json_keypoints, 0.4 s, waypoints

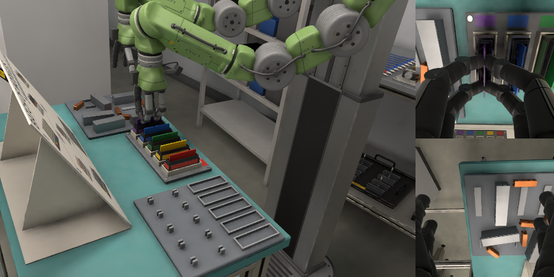R 451 -334 98, 0 0 -100, 0 100 0, 126, tips 18 -74 147, 18 74 147, -18 74 147, -18 -74 147. L 494 -97 62, -1 -1 -100, 2 100 -1, 0, tips 19 5 145, 18 -6 146, -18 -6 145, -18 5 145. Base. Camera 890 718 542, -51 -70 -51, -84 54 10
{"right": {"points": [450.8, -334.4, 217.6, 450.6, -407.2, 97.5, 450.6, -261.1, 97.7], "thumb": [18.4, -73.8, 146.7], "index": [18.4, 73.7, 146.7], "middle": [-18.4, 73.7, 146.7], "ring": [-18.4, -73.7, 146.7]}, "left": {"points": [495.2, -95.3, 182.4, 494.2, -86.9, 62.3, 493.8, -106.9, 62.6], "thumb": [18.6, 4.7, 145.5], "index": [18.4, -6.2, 145.7], "middle": [-18.4, -5.6, 145.4], "ring": [-18.4, 5.5, 145.2]}, "base": [0.0, 0.0, 0.000]}

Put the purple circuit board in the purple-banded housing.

{"right": {"points": [451.4, -334.3, 217.3, 451.1, -407.2, 97.2, 451.1, -261.1, 97.4]}, "left": {"points": [495.5, -94.6, 180.2, 494.5, -86.2, 60.1, 494.0, -106.5, 60.4], "thumb": [18.6, -20.7, 128.4], "index": [18.4, 30.6, 119.0], "middle": [-18.4, 30.1, 119.2], "ring": [-18.4, -29.5, 120.2]}, "base": [-0.1, 0.1, 0.000]}
